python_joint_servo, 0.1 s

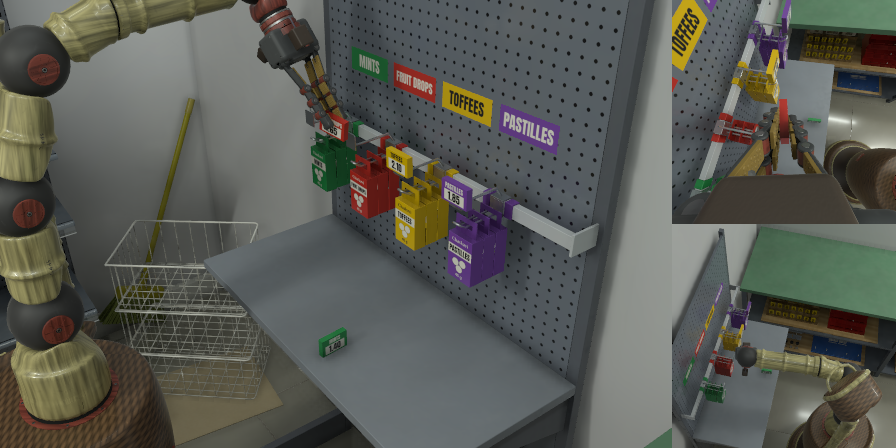R joints -41 2 7 79 -34 84 84, 538 235 432, 47 -33 -82, -65 -76 -7, 11. Torso joints 14. Base. Camera 604 -994 924, -4 86 -51, 100 3 -4
arm.servo_j([-0.714, 0.032, 0.125, 1.375, -0.598, 1.460, 1.467])
arm.gripper.move(0.011)
torso.move(0.014)
base.move(0.000, 0.000, 0.000)

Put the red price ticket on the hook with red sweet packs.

arm.servo_j([-0.774, 0.172, 0.108, 1.241, -0.700, 1.599, 1.607])
arm.gripper.move(0.008)
